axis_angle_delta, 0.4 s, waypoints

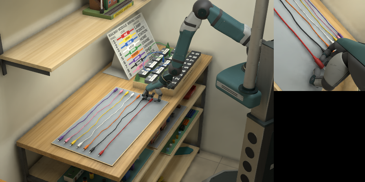R 411 378 824, -4 4 -100, 75 66 0, 10, tips 17 29 106, 17 65 108, 6 43 74. Base. Camera -1200 1541 2102, 71 -47 -52, -55 -84 0

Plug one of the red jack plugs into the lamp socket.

position: -0.1 -0.1 0.0; rotation: -0.41 -0.45 -0.79 0.1; gripper: 0.6; thumb: 0.0 0.4 0.0; index: 0.0 -0.5 0.0; middle: 0.0 0.0 0.0
base: 0.0 0.0 0.0
